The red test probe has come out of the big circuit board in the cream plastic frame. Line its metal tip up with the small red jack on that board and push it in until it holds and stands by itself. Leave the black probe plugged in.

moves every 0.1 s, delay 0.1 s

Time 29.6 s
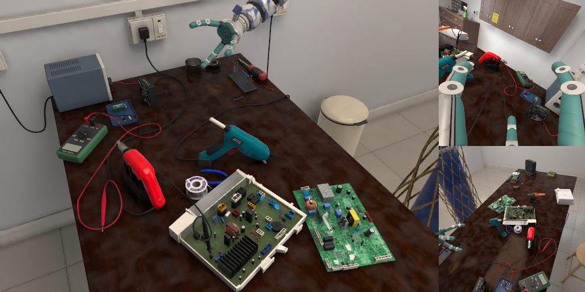C543 R492631504437515424425514565142t500418647i571541647m429541647e576567553

R501499499
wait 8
R501499499t500501500i499500500m501500500
R500499497502498501500t500512500i490494500m510494500
R498500493504496503500
R495501487508493506500t500510499i491495499m509495499
R492502480512489509500t500507499i491495499m509495499
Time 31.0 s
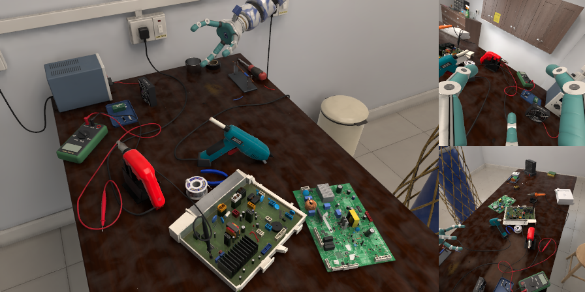C543 R492632503438516423423512563125t500429647i561535647m439535647e576567552

R489502473518484513500t500506500i490495500m510495500
R486503467522480516500t500505500i490494500m510494500
R485505462524477518500t500506500i489494500m511494500
R484505460525475520500t500507500i490494500m510494500
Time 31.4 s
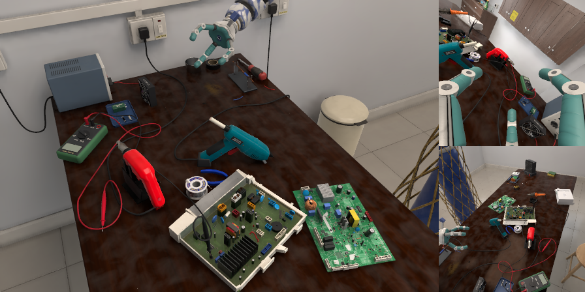C543 R488633495450523417414490549103t500437647i550529647m450529647e570567548

R483505460525473522500t500508500i490494500m510494500
R483504461525472522500t500508500i490494496m510494496
R482504462524471523500t500509500i490494492m510494492
R483504463523471523500t500509500i488493487m512493487e463502457
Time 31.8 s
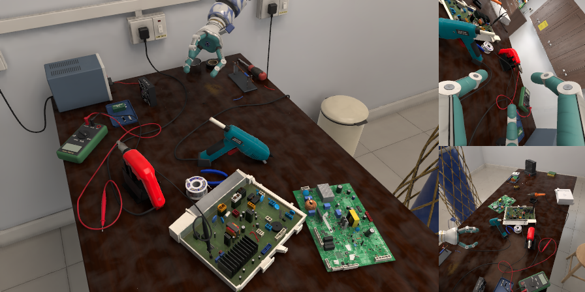C543 R483635482468536412410460516077t500446646i537522644m463522644e558567538

R483504463522471523500t500511497i490494490m510494490e463503455
R482502465521471523500t500512492i490494494m510494494e463498455
R481501465520470523500t500512489i491495498m509495498e461493455
R480499467520470522500t500512489i489494499m511493499e460486456
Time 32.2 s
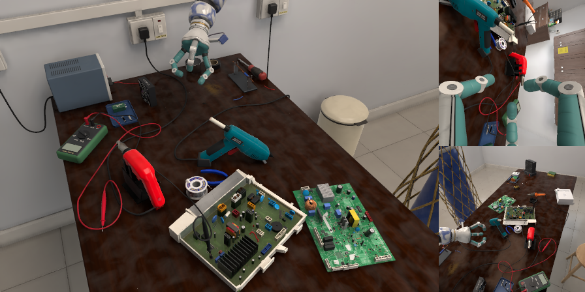C543 R478637471485551415424439476047t500461641i524514633m476514633e547567524

R479497467519470522500t500510494i495497500m505497500e458480458
R478495466519469523500t500508497i495497500m505497500e457474458
R477494466518468523500t500506499i497498500e457471456
R476493465518467523500t500505500e458469453
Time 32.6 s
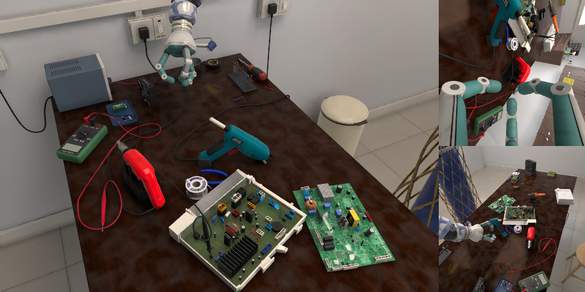C543 R471637462497566425454432442027t500473633i516509633m484509633e534562510

R475491465518467522500t500504500e459467451
R473487464518467522500t500506500e462466448
R472484463517466522500t500506500
R471482462517466522500t500501500m501500500
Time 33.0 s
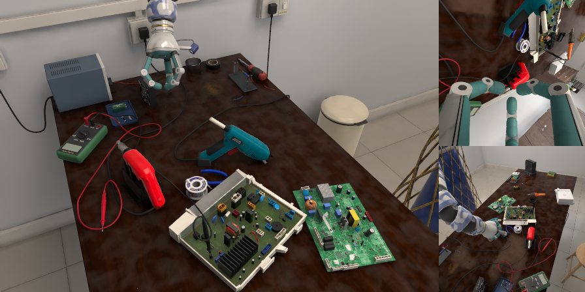C543 R463635451505579439496439421020t500480633i514508633m485508633e522553495

R470480460517466522500t500502498i496498497m505497497
R469475458517466522500t500502500i500500499m501500500
R469472455517466521500i501500500m499500500
R470470453517465521500m498501501
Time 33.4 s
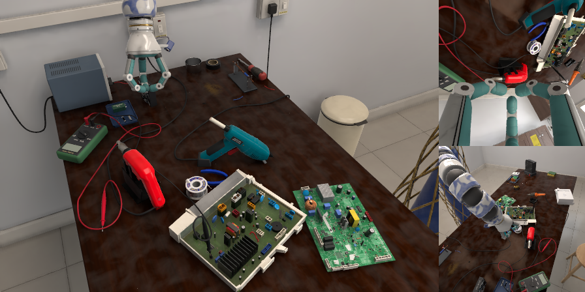C543 R453630439504590456539458418015t500483632i513507631m488507632e513543477

R470467450517465520500
R470463448517465520500
R470457445517466521500
R473455442518466520500
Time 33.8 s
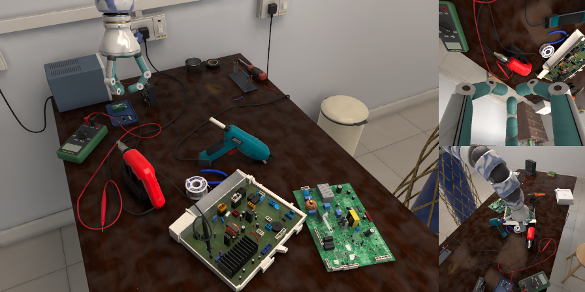C543 R442620424498596473574484435017t500483633i514508632m486508632e507531457

R475452440518466520500
R477448438518466520500
R481448438517468519500
R484448440516471518500
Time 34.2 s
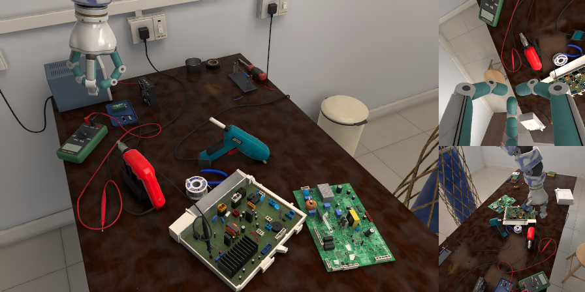C543 R434606406484598488593512466017t500483633i514508632m486508632e506518437

R488452446514475515500
R493461453512480512500
R496469464509485509500
R498478475507490507500
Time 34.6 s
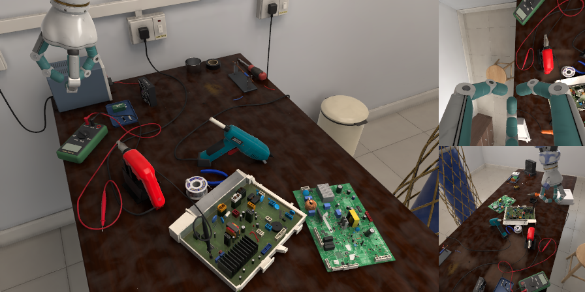C543 R429592390470595497595530495017t500483633i514508632m486508632e509506421

R500487486504494504500
hold
hold
hold
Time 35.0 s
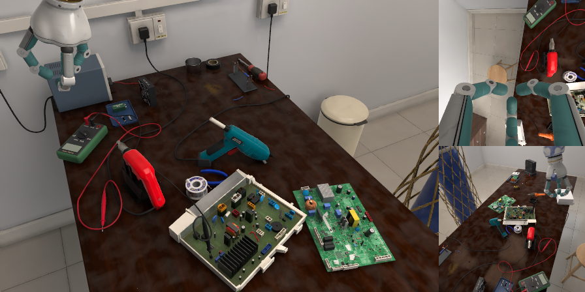C543 R428588385466594499594534503017t500483633i514508632m486508632e510501415

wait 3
R504498499
hold
hold
R503498499
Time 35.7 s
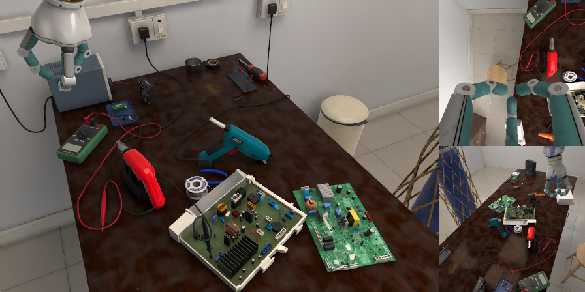C543 R429587385466594499594534503017t500483633i514508632m486508632e510501415

hold
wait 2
R502500499
R502504499e499507499
R502509499e499512498
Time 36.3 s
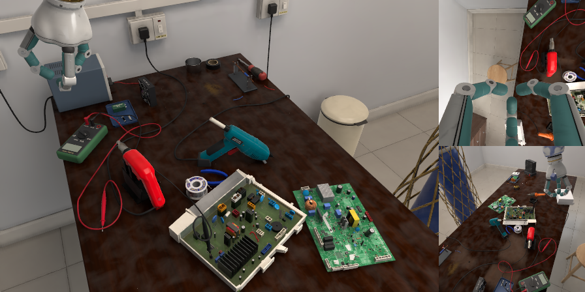C543 R429588385466594499594534503017t500483633i514508632m486508632e510500415

R502514499e500518499
R502517499e499523500
R502522500e500528500
R502527500e500533500
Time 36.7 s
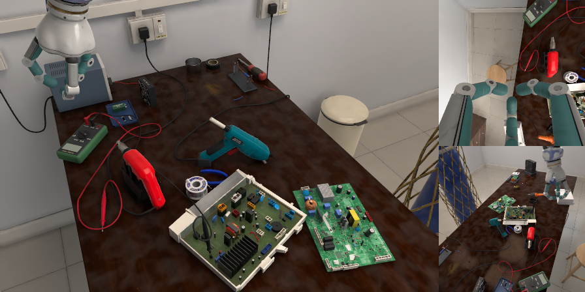C543 R429593385466594499594534503017t500483633i514508632m486508632e510504415

R502532500e499537500
R502536499e500542499
R501535499e500541499
R501534499e500539499
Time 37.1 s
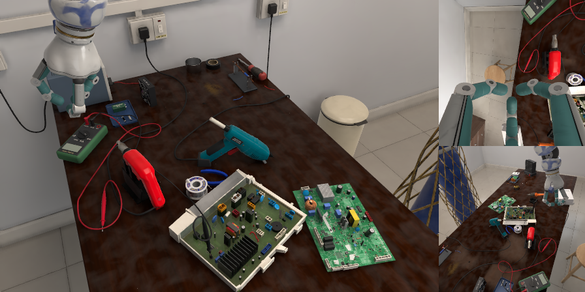C543 R429603385466594499594534503017t500483633i514508632m486508632e510514415

R502531500e500536500
R502529500e500535500
R502530501e499536501
R502530500e500537500
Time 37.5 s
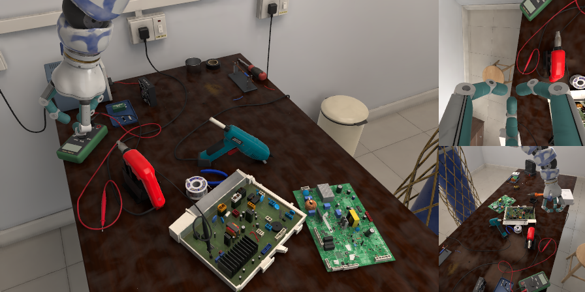C543 R429614385466594499594534503017t500483633i514508632m486508632e510525414

R502531500e500537500
R502531499e500536499
R502531499e500536499
R502529499e500535499
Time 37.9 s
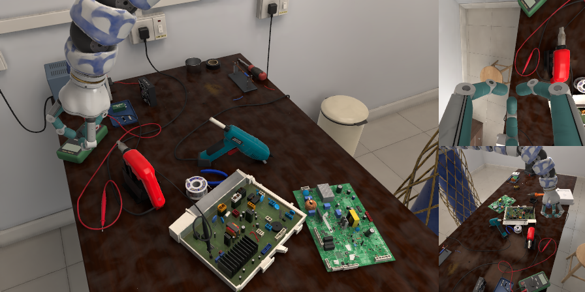C543 R429624385466594499594534503017t500483633i514508632m486508632e510535415

R501529500e500535500
R501529500e500535500
R501531500e500536500
R502531499e500536499
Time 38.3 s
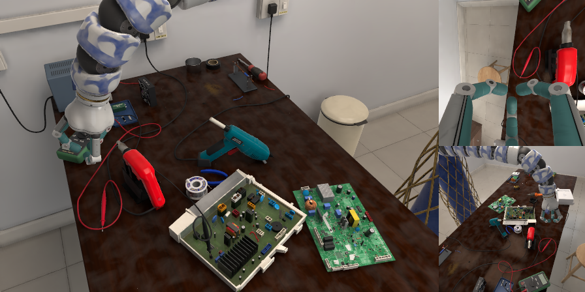C543 R429633385466594499594534503017t500483633i514508632m486508632e510545414

R502531499e500536500
R502530500e500535500
R501529500e500535500
R501529500e500535500
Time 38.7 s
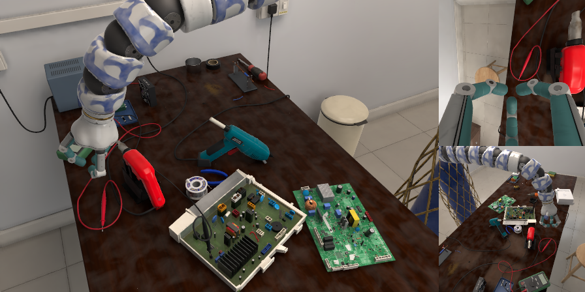C543 R429644385466594499594534503017t500483633i514508632m486508632e510555414

R501530499e500536500
R502530499e500536500
R502530500e500536500
R502529500e500534500
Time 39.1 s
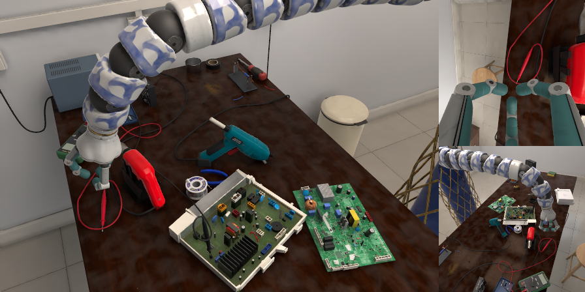C543 R429653385466594499594534503017t500483633i514508632m486508632e510565414

R501529500e500534500
R501530499e500535499
R501530499e500535499
R502529499e500534500
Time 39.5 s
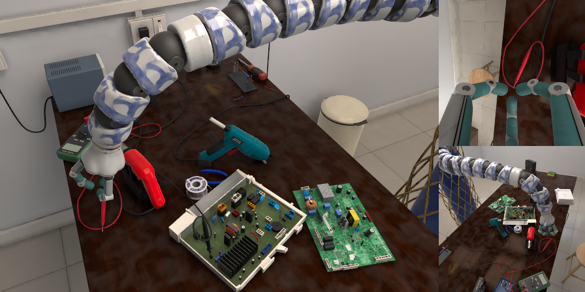C543 R429664385466594499594534503017t500483633i514508632m486508632e510577414

R502526500e500532501
R501522500e500528501
R501518500e499524500
R501513499e499518499
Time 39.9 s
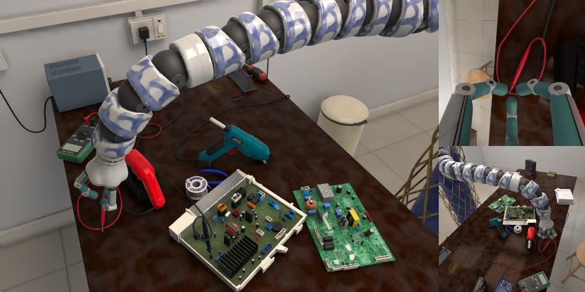C543 R429672385466594499594534503017t500483633i514508632m486508632e510583415

Re499514500
hold
hold
hold
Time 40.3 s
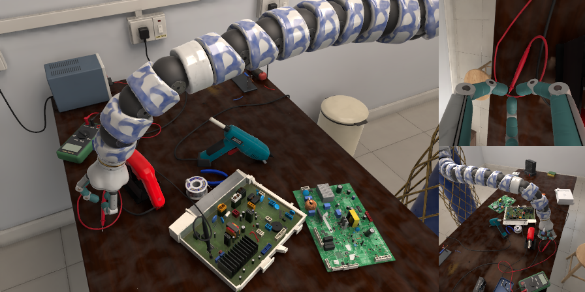C543 R429674385466594499594534503017t500483633i514508632m486508632e510587415

hold
R502500499t500485507
hold
hold
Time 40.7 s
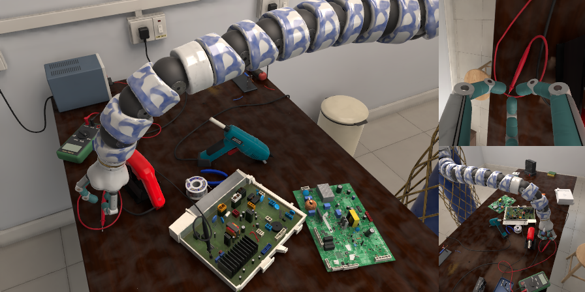C543 R429675385466594499594534503022t500476637i514508632m486508632e510587415

Rt500495502
hold
Rt500499501
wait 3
R501502500500499500500
R501506500500497500500
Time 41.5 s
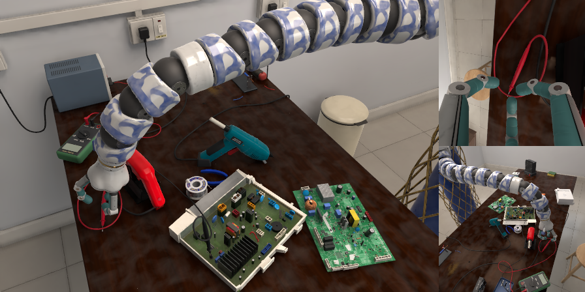C543 R429675385466594499594534503027t500468641i514508632m486508632e510587415

R501512499500492500500t500501499
R501518499500487500500
R501523500500486500500
R501526500500488500500
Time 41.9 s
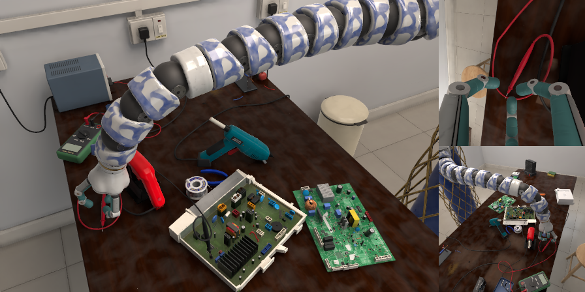C543 R429679385467594496593534512027t500469640i514508632m486508632e510591416

R501524500
R500518500
R501511499
R502508500
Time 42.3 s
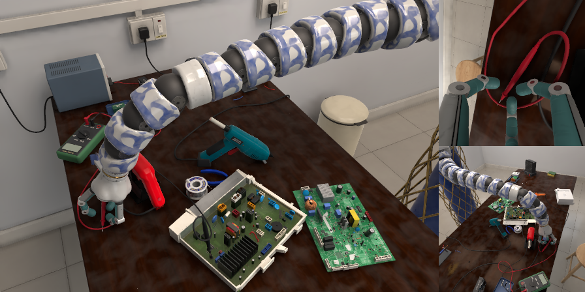C543 R429686384467594493592534519026t500469640i514508632m486508632e510599417

R502504500
hold
hold
hold
Rt500491501
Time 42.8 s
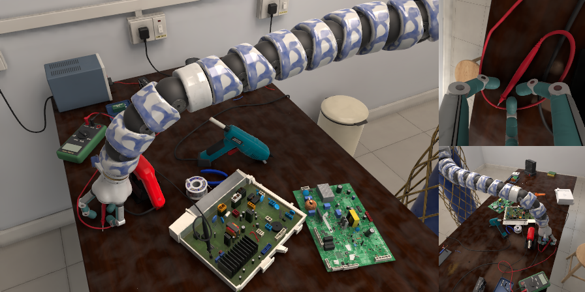C543 R429687385467594493592534519026t500469640i514508632m486507632e510601416

Rt500511499
Rt500520502
Rt500527496
Rt500528490
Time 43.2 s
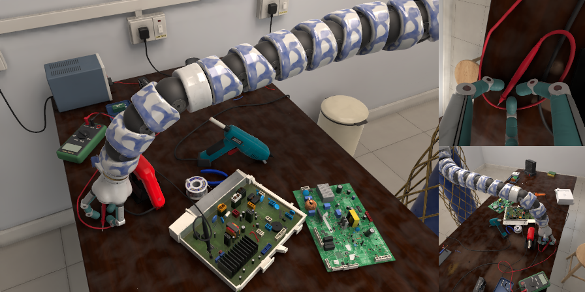C543 R429687384467594493592534519018t500481641i514508632m486507632e510601416

Rt500530482
Rt500529480
Rt500529479
Rt500528478i500493499m501494498
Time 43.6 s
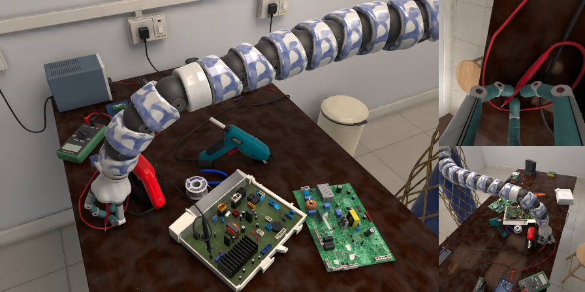C543 R428687385467594493592534519014t500497637i514516633m486515634e510601416

Rt500527478
Rt500526476m501490497
Rt500526476m502488497
hold
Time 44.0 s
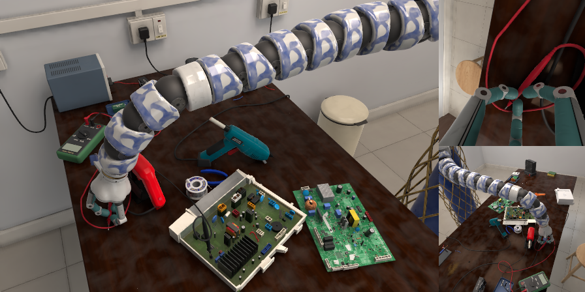C543 R428686385467594493592534519019t500503635i514521634m486520634e510600416

hold
R504504499
R505502498
R506498495
R507494491
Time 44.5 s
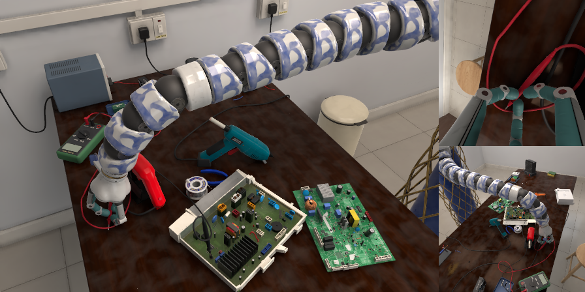C543 R428686385467594493592534519021t500504636i514522634m486521634e510600416

R510491482
R511489474500500501500t500522477
R514490464t500520480e510499479
R517493457500500502500t500519482e512504472
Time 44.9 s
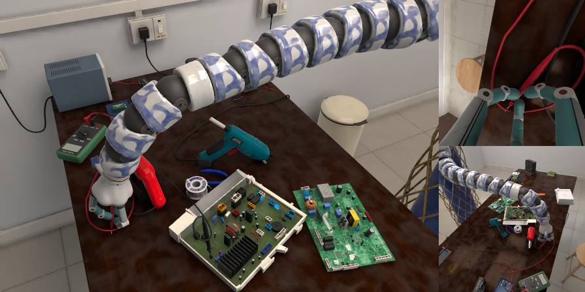C543 R431685380467594493592534519023t500506636i515523635m487523634e511598414

R517497458t500518483
R515500462t500517484
R513505469499500501500
R510508477
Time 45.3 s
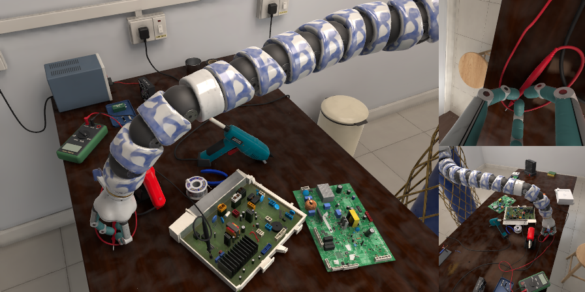C543 R435683368466594493592535519023t500506636i515523635m487522635e515598406

R507507487
R504505493
R503502496
hold
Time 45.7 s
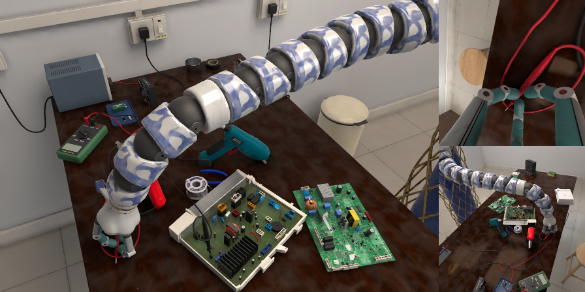C543 R437686362465593492592536519023t500506636i515523635m487522635e517601402

hold
R502501498
hold
hold
Rt500499501
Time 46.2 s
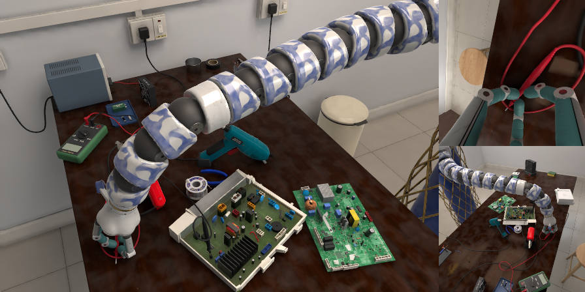C543 R437686362465594492592535519023t500506636i515523635m487522634e517601401

Rt500476509
Rt500481505
Rt500483501
Rt500483500
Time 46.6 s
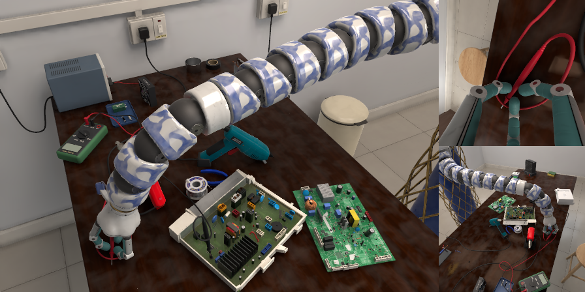C543 R438686361465594492592535519015t500488643i515511633m487510632e517602401

Rt500481501
Rt500489501
R502499500t500497500
hold
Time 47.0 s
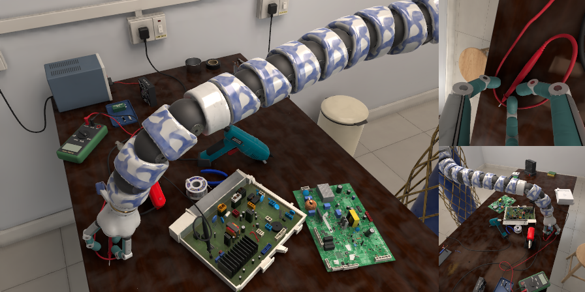C543 R437686361465593492591536519026t500468643i514508632m488507631e517601401

Rt500502499
hold
hold
R501496501t500501499
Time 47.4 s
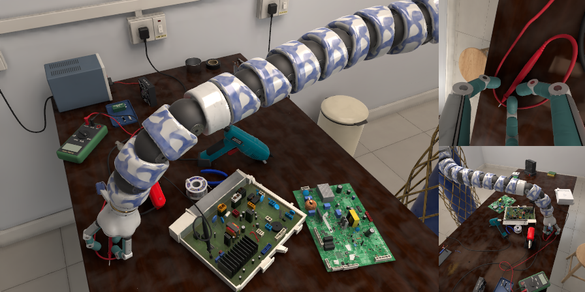C543 R438686362465593492591536519024t500470642i514508632m488507631e517601401

R501492504
R501487510500501501500t500501499
R500484517500502502500t500502499e499488519
R500486526e500487526
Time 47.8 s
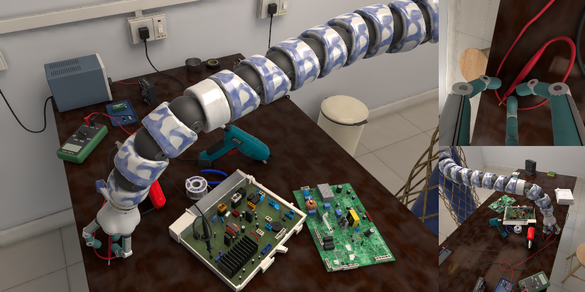C543 R437685362465593492591536519024t500471641i514508632m488507631e516600403

R500490530500503501500e498491528
R499500528
R499509522
R500514514
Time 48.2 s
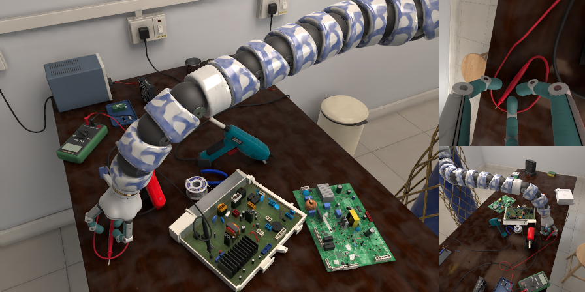C543 R437682371463593493591537516023t500473641i514508632m488507631e516596411

R501515507
R501511502
R501507500
hold
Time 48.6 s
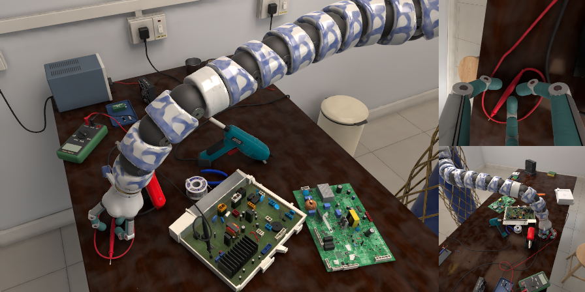C543 R437686374464593494592537516023t500473641i514508632m488507631e516598413

hold
hold
R501499500
hold
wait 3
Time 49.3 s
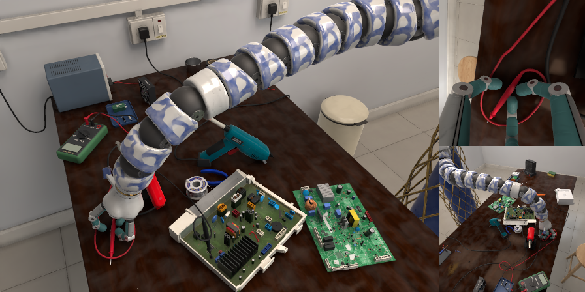C543 R437687374463593494591537516022t500473641i514508632m488507631e516599413

Rt500495500
Rt500515499
Rt500523498
Rt500529490
Rt500530482
R501500500t500530481
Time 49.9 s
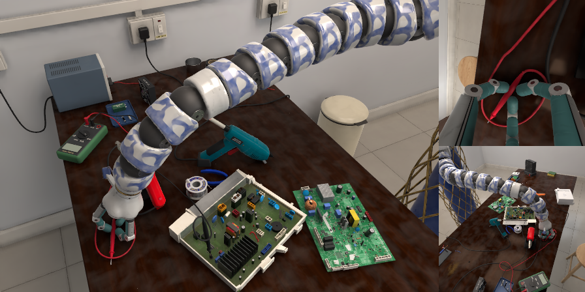C543 R436687374463593494591537516014t500488641i514510632m488509632e516599413

Rt500529480
Rt500528478i499492498
Rt500527478i499490497m500489498
Rt500527477
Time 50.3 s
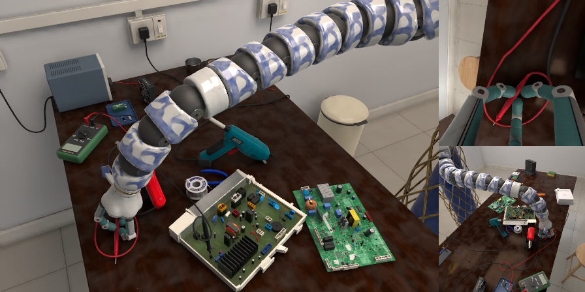C543 R436686374463593494591537516014t500499637i514518634m488519633e515599413

Rt500526476
R503505500
hold
hold
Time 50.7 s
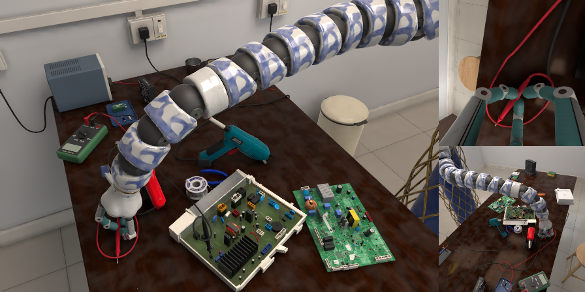C543 R436686374464593494592537516019t500503635i514521634m488521634e515599412

R503502500
R503497500
R503492500500500501500
R502486500
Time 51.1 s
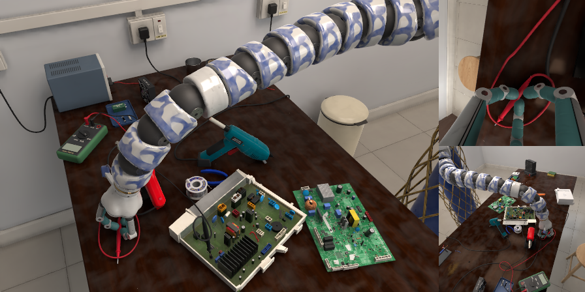C543 R436686374464593494592537516021t500504635i514522634m488522634e515598413

R501479500
R501477499t500522477
R501482500t500521478
Rt500521479
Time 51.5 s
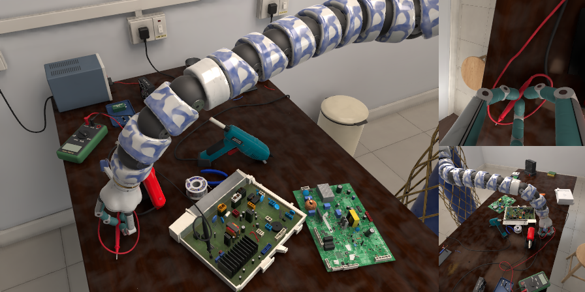C543 R436680374463593494591538516022t500505635i514523634m488523635e516594413

Rt500521480
hold
hold
R502498500
R502494500e500499500
